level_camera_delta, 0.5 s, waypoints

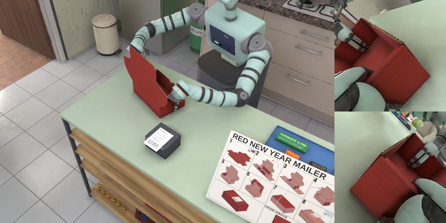R -99 1086 1284, -2 100 3, 58 4 -82, 5, tips 13 29 104, 18 46 106, 4 48 104. L 40 1083 1089, 7 99 -10, 58 -12 -80, 32, tips 13 -32 105, 18 -75 105, 3 -77 105. Base. Camera 1102, 0 71 70, 100 -1 0

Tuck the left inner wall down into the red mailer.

R500506500501500500495t503510497i499491496m500499500 L501503500499500499468t506459474i500533494m500520498 B500500500
